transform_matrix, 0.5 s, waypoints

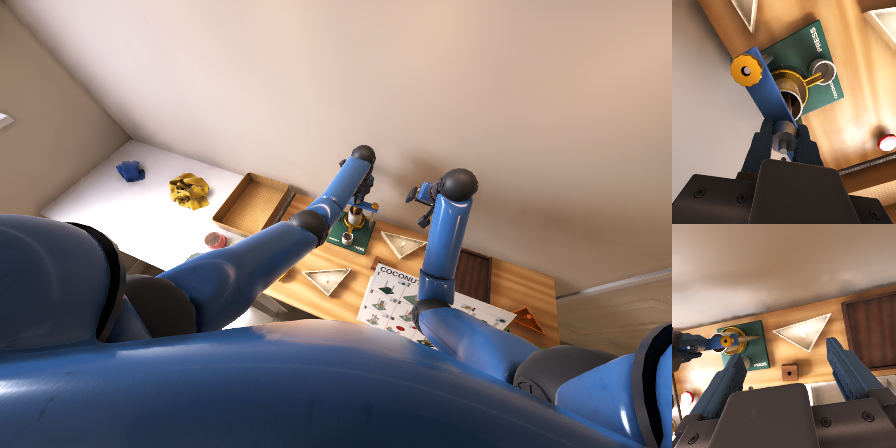R 553 -207 367, 42 0 -91, -22 -97 -11, 94. L 641 9 229, 0 0 -100, -65 76 0, 27. Base. Camera 96 11 962, 49 8 -87, 15 -99 0
right matrix: 0.881 -0.224 0.416 0.553 -0.249 -0.969 0.004 -0.207 0.402 -0.107 -0.909 0.367; gripper: 0.094
left matrix: -0.758 -0.652 0.001 0.641 -0.652 0.758 0.003 0.009 -0.002 0.002 -1.000 0.229; gripper: 0.027
base: 0.000 0.000 0.000

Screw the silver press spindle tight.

right matrix: 0.881 -0.225 0.417 0.553 -0.249 -0.969 0.004 -0.208 0.402 -0.107 -0.909 0.367
left matrix: -0.907 -0.421 0.000 0.640 -0.421 0.907 0.002 0.007 -0.001 0.002 -1.000 0.228; gripper: 0.042
